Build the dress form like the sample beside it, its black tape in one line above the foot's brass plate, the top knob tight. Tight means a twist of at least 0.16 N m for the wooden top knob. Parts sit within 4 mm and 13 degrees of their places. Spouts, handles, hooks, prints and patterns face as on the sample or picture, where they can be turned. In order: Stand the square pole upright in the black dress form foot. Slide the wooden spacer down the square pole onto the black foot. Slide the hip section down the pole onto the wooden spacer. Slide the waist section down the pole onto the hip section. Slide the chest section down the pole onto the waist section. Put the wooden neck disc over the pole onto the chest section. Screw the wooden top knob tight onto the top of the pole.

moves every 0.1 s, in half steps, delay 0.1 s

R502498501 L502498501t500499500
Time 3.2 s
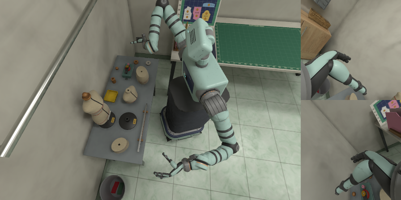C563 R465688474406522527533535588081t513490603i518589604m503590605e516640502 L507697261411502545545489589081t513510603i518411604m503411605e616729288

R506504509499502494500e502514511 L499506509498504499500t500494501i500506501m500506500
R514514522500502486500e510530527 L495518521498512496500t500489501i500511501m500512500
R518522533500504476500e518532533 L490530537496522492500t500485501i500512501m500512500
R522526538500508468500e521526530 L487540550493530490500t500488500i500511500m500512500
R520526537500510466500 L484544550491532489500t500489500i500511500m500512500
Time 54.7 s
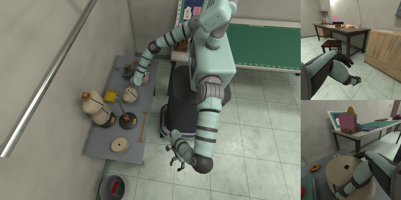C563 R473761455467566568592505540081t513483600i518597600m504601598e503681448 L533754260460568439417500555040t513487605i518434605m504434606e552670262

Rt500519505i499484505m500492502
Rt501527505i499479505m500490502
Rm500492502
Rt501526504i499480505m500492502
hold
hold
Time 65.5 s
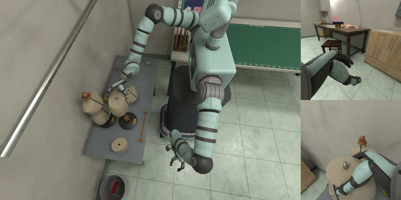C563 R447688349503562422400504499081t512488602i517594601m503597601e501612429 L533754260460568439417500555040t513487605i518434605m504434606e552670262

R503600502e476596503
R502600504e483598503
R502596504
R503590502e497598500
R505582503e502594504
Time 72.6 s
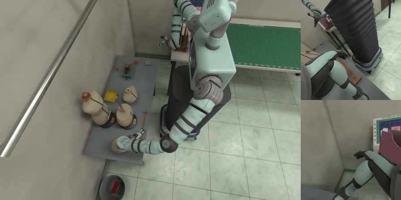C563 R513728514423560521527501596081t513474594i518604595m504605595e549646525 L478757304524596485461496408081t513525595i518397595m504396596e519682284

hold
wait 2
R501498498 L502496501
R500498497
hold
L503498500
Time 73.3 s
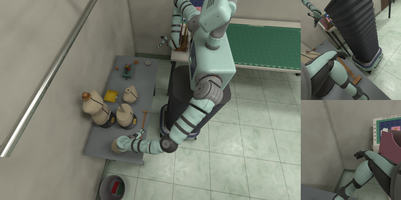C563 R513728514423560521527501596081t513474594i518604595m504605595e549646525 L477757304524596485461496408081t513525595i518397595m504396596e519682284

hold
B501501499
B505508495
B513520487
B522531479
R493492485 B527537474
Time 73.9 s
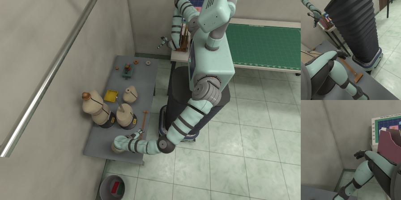C563 R513728512423560523529501596081t513474594i518604595m504605595e548646521 L472756302523596484458495409081t513525595i518397595m504396596e514683281

B527538474
B522532478
B514520486
hold
R516504516499500502500
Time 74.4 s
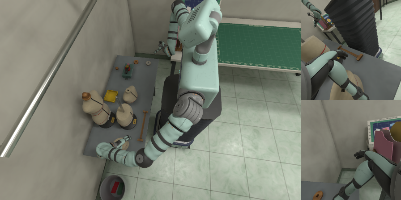C563 R507727498426561529537500593081t513474594i518604595m504605595e546646506 L450759293523596484451497413081t513525595i518397595m504396596e491682269

hold
hold
hold
hold
hold
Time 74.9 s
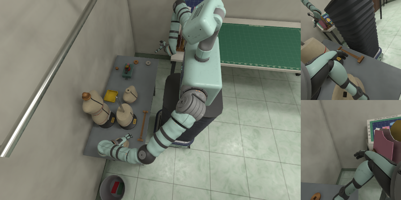C563 R509728500426560529536500593081t513474594i518604595m504605595e546647507 L452757295523596483451496413081t513525595i518397595m504396596e491682270

hold
hold
hold
L500496500500492503500
L496496499502482504500
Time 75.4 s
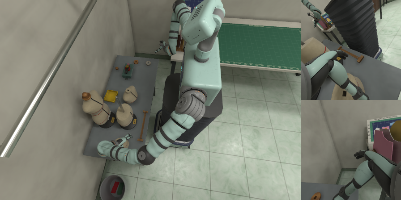C563 R509728500426560529536500593081t513474594i518604595m504605595e546647506 L452757295522596483452496412081t513525595i518397595m504396596e491682270

L494494498503474507500
L496492499503470510500
L496490502503468510500
L494490501503466510500
L493492500503466510500
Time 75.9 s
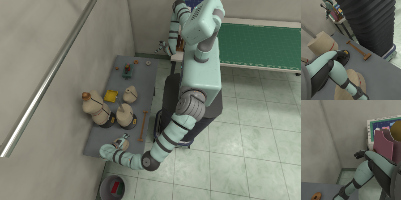C563 R509728500426560529536500593081t513474594i518604595m504605595e546647506 L450756295519598491478495403081t513525595i518397595m504396596e497682264

L492492501501466508500
L492490501500466510500
L492490501500468510500
L489490502499468509500
L489490505499466509500
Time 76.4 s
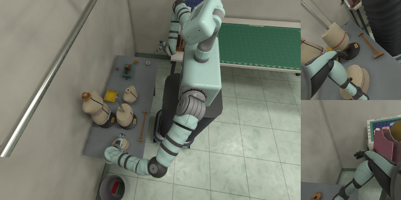C563 R509728500426560529536500593081t513474594i518604595m504605595e546647506 L447754296512599496510495401081t513525595i518397595m504396596e504680257

L487490505497466510500
L484492506497466510500
L479494505499466509500
L475500507497468508500
L474518509497476508500
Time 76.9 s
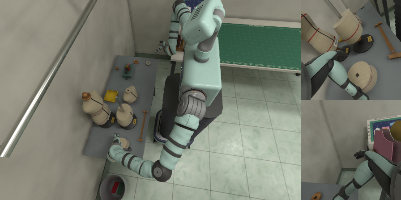C563 R509728500426560529536500593081t513474594i518604595m504605595e546647506 L441753297505600496543494410081t513525595i518397595m504396596e509678253

L475532507498484506500
L485532504
L497526500500498500500
L501516498
L501506498
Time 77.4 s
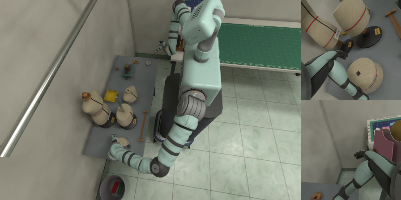C563 R509728500426560529536500593081t513474594i518604595m504605595e546647506 L437761298503600496552495415081t513525595i518397595m504396596e507683257

L502500501
hold
hold
hold
L502510497
L501524496
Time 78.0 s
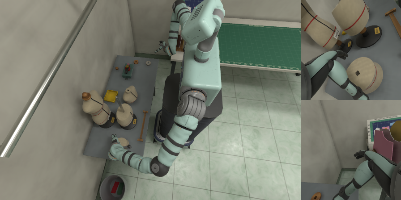C563 R509728500426560529536500593081t513474594i518604595m504605595e546647506 L436762298503600496552495415081t513525595i518397595m504396596e507684258

L502526497
L503524500
L501522498
L501518498
L503508500
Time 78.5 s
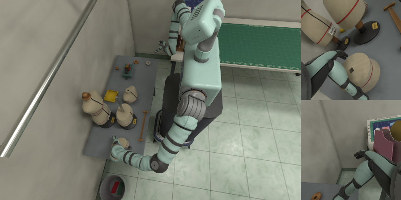C563 R509728500426560529536500593081t513474594i518604595m504605595e546647506 L437769298503600496552495415081t513525595i518397595m504396596e506689262

hold
hold
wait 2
L500498500
L498498499
hold
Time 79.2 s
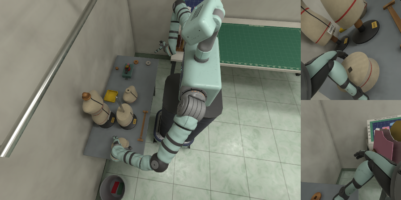C563 R509728500426560529536500593081t513474594i518604595m504605595e546647506 L437770298503600496552495415081t513525595i518397595m504396596e506690262

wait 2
Lt500495503i500504503m500505503
hold
Li500505503m500505503
Lt500498501i500505503m500504503
Li500505503m500504503
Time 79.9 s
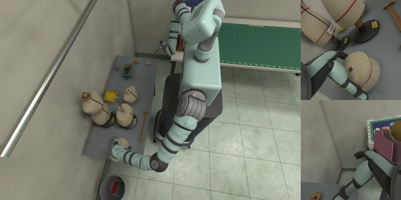C563 R509728500426560529536500593081t513474594i518604595m504605595e546647506 L436770297503600496552495415081t513521598i518401598m504401599e506690263

Lt500498501m500504503
Lt500497502i500504503m500505503
Lt500497502i500504503m500505503
Lt500497502i500500499m500505502
Lt500496502m500505501
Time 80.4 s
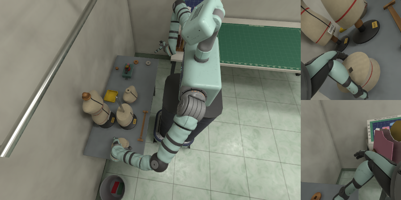C563 R509728500426560529536500593081t513474594i518604595m504605595e546647506 L436770298503600496552495415081t513517600i518405602m504408604e506690263

Lt500494503i500499499m500505501
Lt500496502m500505500
Lt500499500i500499499m500505500
Lm500505500
Lt500490503i500509503m500501500
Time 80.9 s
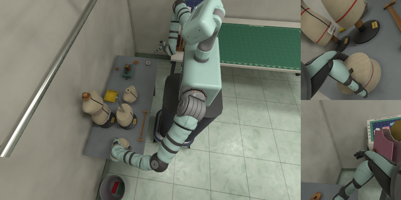C563 R509728500426560529536500593081t513474594i518604595m504605595e546647506 L436770298503600496552495415081t513515601i518406602m504415605e506690263

Lt500478505i500516505m500505500
Lt500465505i499522505m500509500
Lt501461505i499523505m500510501
Lm500509500
Lt501462504i499521504
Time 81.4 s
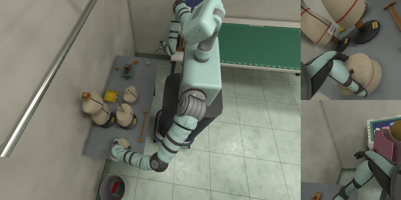C563 R509728500426560529536500593081t513474594i518604595m504605595e546647506 L436770298503600496552495415081t512515602i518411604m504418606e506690263

Li499520504
hold
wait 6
L502496497e499494494
L502488497e500488490
L500480500
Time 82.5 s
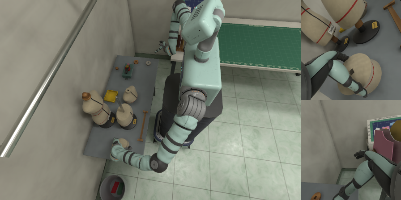C563 R509728500426560529536500593081t513474594i518604595m504605595e546647506 L436769297503600495552494415081t512514602i518411604m503418606e506689262

L500476500t502461504i499519504
L503482502
L503488500
hold
hold
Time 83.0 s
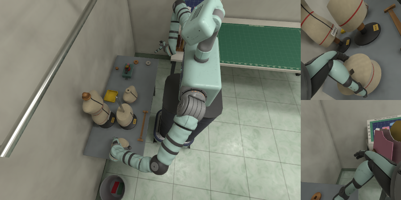C563 R509728500426560529536500593081t513474594i518604595m504605595e546647506 L436766297503600495552495415081t512514602i518411604m503418606e506686260

hold
L503496502500508500500
L505496503499518502500
L505496503499526502500
L505496503500532500500t503461504i498518504
L505496503501534498500
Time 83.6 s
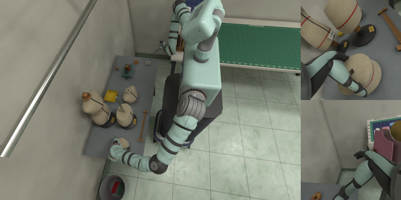C563 R509728500426560529536500593081t513474594i518604595m504605595e546647507 L437766298502600495541494409081t512514602i518411604m503418606e505687261

L505498503500534500500
L505498503500534500500
L505496503500534500500
L506496502500534500500
L505496503500534500500
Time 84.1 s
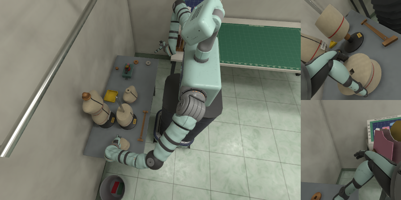C563 R509728500426560529536500593081t513474594i518604595m504605595e546647507 L438766299501600495512495401081t513514602i517411604m503418606e500688266

L505496503500530500500t501460504i499517504m501509500
L505498503498528499500
L503504502497522498500
L500512503495514497500
L500514503
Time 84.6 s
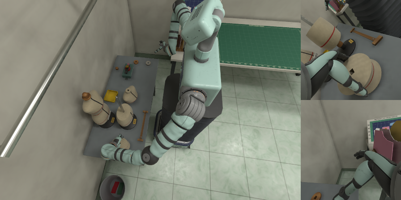C563 R509728500426560529536500593081t513474594i518604595m504605595e546647506 L438766300499600494482494402081t513514602i517411604m504418606e495689271

L503512500
L503506500500500500500
L503500500
hold
Lt500460504i499516504
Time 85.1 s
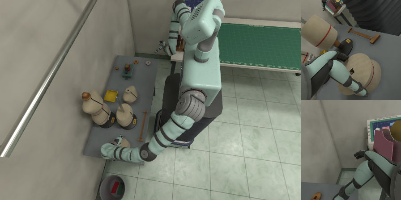C563 R509728500426560529536500593081t513474594i518604595m504605595e546647507 L439770300501600493478493403081t513514602i518411604m504418606e493690274

Lt500470505i499512503m501507500
Lt500490503i500504501m500502500
Lt500501500i500499500m500499500
Lt500501499i500499500
Lt501501499i500498499m500498500
Lt501500499i500497498m500497500
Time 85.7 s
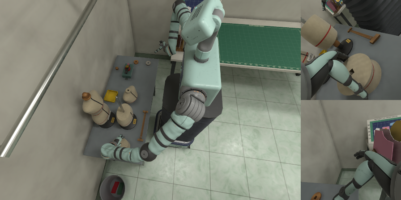C563 R509728500426560529536500593081t513474594i518604595m504605595e546647507 L439770300501600493478493403081t513518600i518409604m504417606e493690274

Lt500503498i500495497m500493499
Lt500508495i500490494m500486494
Lt499510493i500490493m500483491
Lt500505496m500488493
Lt500501499
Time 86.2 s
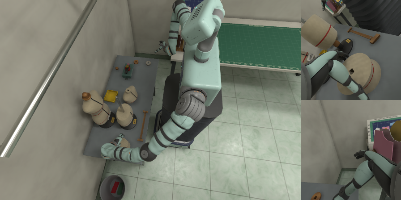C563 R509728500426560529536500593081t513474594i518604595m504605595e546647506 L439770300501600493478493403081t513526594i518399597m503400599e493690274

Lt500499501m500498499
L500494500t500498501
L502474501
L500450503
L502436504
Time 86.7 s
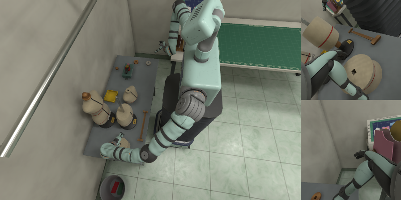C563 R509728500426560529536500593081t513474594i518604595m504605595e546647506 L438766300501600493478493403081t513525595i518397595m503397597e494689273

L502432504501498498500
L501438506500486497500e503464468
L501448506501476496500
L500466503502468494500
L500486503502464494500
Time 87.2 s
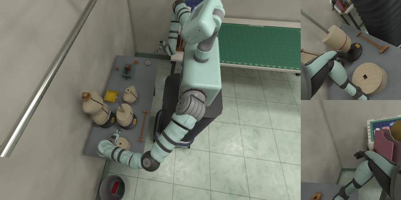C563 R509728500426560529536500593081t513474594i518604595m504605595e546647506 L438750302504600493491493401081t513524595i518397595m503397597e496680263

L502496501501464496500
L503498500499464494500
L503500500502464494500
L500502500502464494500
L503502500502466494500
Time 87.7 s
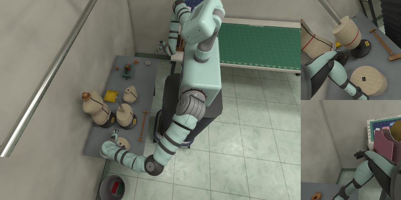C563 R509728500426560529536500593081t513474594i518604595m504605595e546647506 L439750302512599496526493404081t513524595i518397595m503397597e500679259

L503502500503464495500
L503502500503464495500
L504502498503464495500
L504500498503464495500
L504500498503464495500
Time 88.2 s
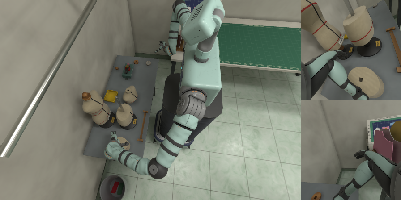C563 R509728500426560529536500593081t513474594i518604595m504605595e546647506 L439751302518598504557493418081t513524595i518397595m503397597e504678256

L504502498505464496500
L504502498505466496500
L504500498505466496500
L504500498505464496500
L504502498507464497500
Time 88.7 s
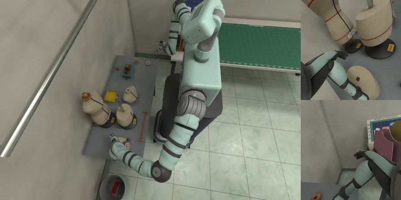C563 R509728500426560529536500593081t513474594i518604595m504605595e546647506 L440752302519597515581493442081t513524595i518397595m503397597e508676253

L504502498507464497500
L504500498507464497500
L504500498507464497500
L507500497508464499500
L507498497508464499500
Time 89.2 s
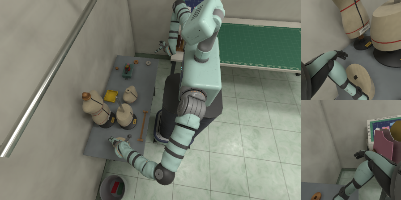C563 R509728500426560529536500593081t513474594i518604595m504605595e546647506 L440753302514595527596493473081t513524595i518397595m503397597e511675250

L507498497508464499500
L507500497508464499500
L507500497507464500500
L507500497509464501500
L507500497509464501500
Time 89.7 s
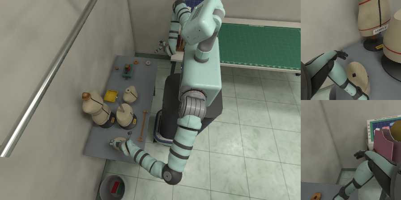C563 R509728500426560529536500593081t513474594i518604595m504605595e546647506 L441754301504593538600493507081t513524595i518397595m503397597e520682250

L507498497508464503500
L510498497508464503500
L510498497508466503500
L508498499509466504500
L508498499508464506500
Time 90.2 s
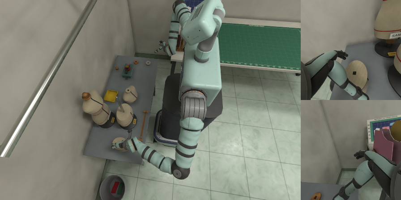C563 R509728500426560529536500593081t513474594i518604595m504605595e546647506 L443754301488589544592493539081t513524595i518397595m503397597e532694255

L510498497508464506500
L510498497508464506500e537542541
L508498499507464507500e533540546
L510498500507464507500
L510500500507466507500
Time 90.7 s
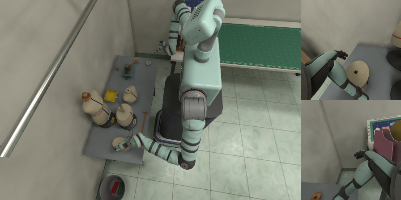C563 R509728500426560529536500593081t513474594i518604595m504605595e546647506 L444754300467584543573494568081t513524595i518397595m503397597e543706266

L510500500506466509500
L510500500504464508500
L508500499504464508500
L508500499505466511500e520524561
L508500499503466512500
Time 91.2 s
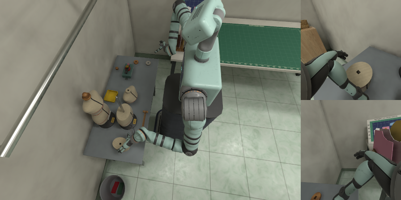C563 R509728500426560529536500593081t513474594i518604595m504605595e546647506 L446754299448579533547494588081t513524595i518397595m503397597e551716284

L510504500503464512500
L510508497503466510500e507512549
L505518496501472508500e495506524
L498528496501478508500e489506522
L494530498501486506500e487506518
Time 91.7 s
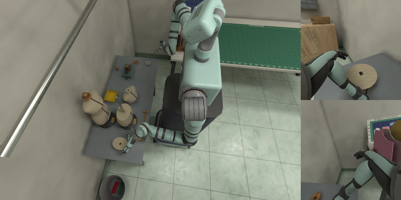C563 R509728500426560529536500593081t513474594i518604595m504605595e546647506 L447757298432572517519495598081t513524595i518397595m503397597e554720297

L492524501
L494516501
L498508499
hold
hold
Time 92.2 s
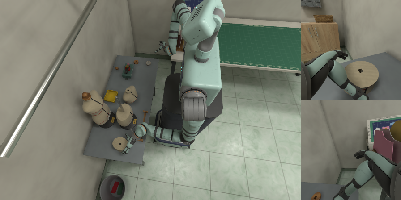C563 R509728500426560529536500593081t513474594i518604595m504605595e546647506 L445763299431571514515495599081t513524595i518397595m503397597e551720300

hold
L492512501
L483524503500498500500
L480524503
L482522502
L484520501
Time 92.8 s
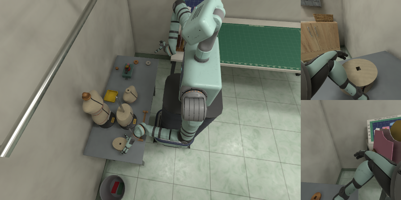C563 R509728500426560529536500593081t513474594i518604595m504605595e546647506 L442767299431571513514495599081t513524595i518397595m503397597e547721301

L487514501
L494508501
hold
hold
L501496498
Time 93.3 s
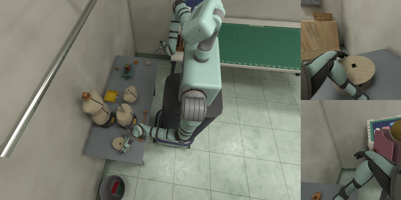C563 R509728500426560529536500593081t513474594i518604595m504605595e546647506 L439771300431571513514495599081t513524595i518397595m503397597e543721302

Lt500498502i500502502m500503502
Lt500495503i500504503m500505503
Li500504503m500505503
Li500505503m500505503
Lt500498501i500505503m500504503
Li500505503m500504503
